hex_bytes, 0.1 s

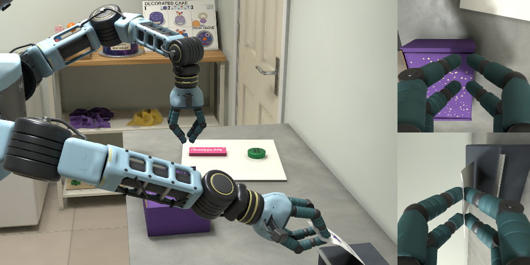R 222 536 939, 89 42 16, -41 91 -7, 0, tips 19 -6 130, 19 5 130, -19 6 130, -19 -6 131. L -31 513 1393, 0 100 1, 99 0 15, 5, tips 19 11 131, 19 -10 131, -19 -11 131, -19 11 131. Base. Camera 679, 0 34 94, 100 0 0

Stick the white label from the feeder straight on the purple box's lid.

6FB839767800800800FFF800800800800800800800800800800800800802805803800800800F4B800800800800800800800800800800800800800800800
